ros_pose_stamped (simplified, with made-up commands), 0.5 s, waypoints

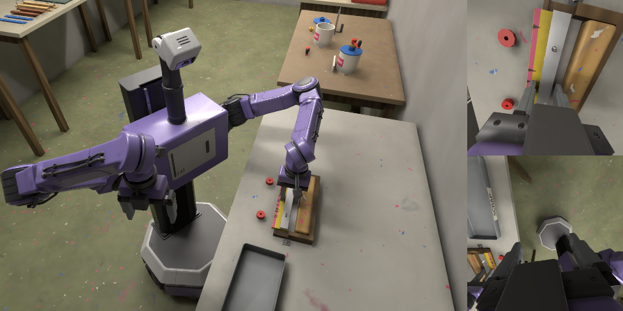R 360 -280 227, 0 0 -100, -72 -69 0, 94. L 464 143 40, 0 0 -100, 83 55 0, 36. Base. Camera 822 -431 871, -53 48 -70, 66 75 1
right_pose: {position: {x: 0.3604, y: -0.2799, z: 0.2273}, orientation: {x: 0.920, y: -0.393, z: 0.001, w: 0.001}}
right_gripper: {position: 0.0940}
left_pose: {position: {x: 0.4644, y: 0.1427, z: 0.0403}, orientation: {x: -0.473, y: -0.881, z: 0.001, w: 0.002}}
left_gripper: {position: 0.0364}
base: {forward: 0.0000, left: 0.0000, turn_left: 0.000}

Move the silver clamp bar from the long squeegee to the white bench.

right_pose: {position: {x: 0.3606, y: -0.2799, z: 0.2273}, orientation: {x: 0.920, y: -0.393, z: 0.001, w: 0.001}}
left_pose: {position: {x: 0.4645, y: 0.1426, z: 0.0552}, orientation: {x: -0.473, y: -0.881, z: 0.001, w: 0.002}}
left_gripper: {position: 0.0004}
